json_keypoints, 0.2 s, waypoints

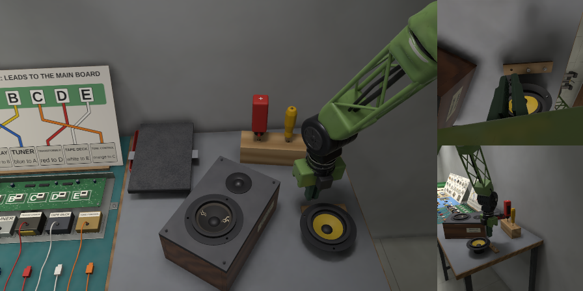R 714 -76 57, 0 1 -100, -44 -90 0, 8. Base. Camera 423 445 840, 55 -42 -72, -63 -78 -2
{"arm": {"points": [714.2, -76.5, 177.3, 719.9, -63.3, 57.3, 707.8, -88.2, 57.2]}, "base": [0.0, 0.0, 0.000]}

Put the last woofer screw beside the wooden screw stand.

{"arm": {"points": [713.6, -77.8, 163.3, 717.3, -67.9, 43.3, 709.2, -86.2, 43.2]}, "base": [0.0, -0.2, 0.000]}
